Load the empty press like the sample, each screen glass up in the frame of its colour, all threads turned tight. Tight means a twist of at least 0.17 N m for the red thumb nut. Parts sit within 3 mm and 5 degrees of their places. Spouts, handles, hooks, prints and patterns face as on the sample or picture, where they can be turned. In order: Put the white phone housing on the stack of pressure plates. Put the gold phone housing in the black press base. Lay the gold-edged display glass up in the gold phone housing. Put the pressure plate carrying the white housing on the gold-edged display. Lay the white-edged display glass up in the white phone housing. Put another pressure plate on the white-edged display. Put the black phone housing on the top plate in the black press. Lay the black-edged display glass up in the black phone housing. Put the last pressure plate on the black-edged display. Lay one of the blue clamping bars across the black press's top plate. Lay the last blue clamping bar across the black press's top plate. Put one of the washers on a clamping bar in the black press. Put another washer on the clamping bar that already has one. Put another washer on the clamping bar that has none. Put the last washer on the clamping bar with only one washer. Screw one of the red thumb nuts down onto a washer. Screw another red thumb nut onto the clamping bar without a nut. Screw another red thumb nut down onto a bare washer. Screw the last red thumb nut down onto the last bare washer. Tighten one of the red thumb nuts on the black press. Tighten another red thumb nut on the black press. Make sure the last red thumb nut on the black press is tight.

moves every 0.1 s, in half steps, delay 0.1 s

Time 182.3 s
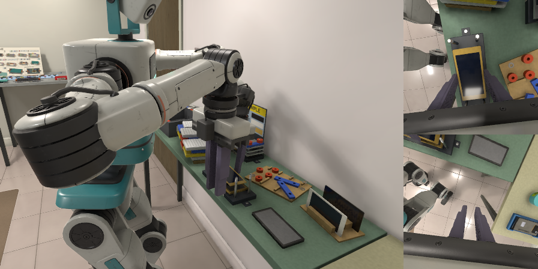C523 R509583376500600500558500418020e462530319 L523614447493600504589505545064e511526514

L500502500
hold
hold
L497508499502500499500e500496492
L497516497
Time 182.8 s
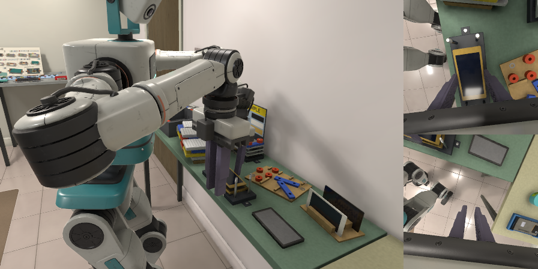C523 R509583376500600500558500418020e462530319 L523615446493600504589505545064e511527514

L501512497
L506506500501500497500
L506504498502500493500
L503504497502500493500
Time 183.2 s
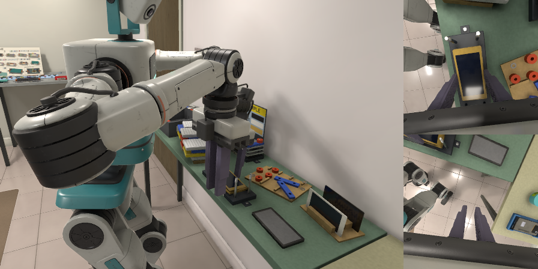C523 R509583376500600500558500418020e462530319 L524617446494600505589503545064e511527513

L501504497498500494500
L499502498497500497503
hold
hold
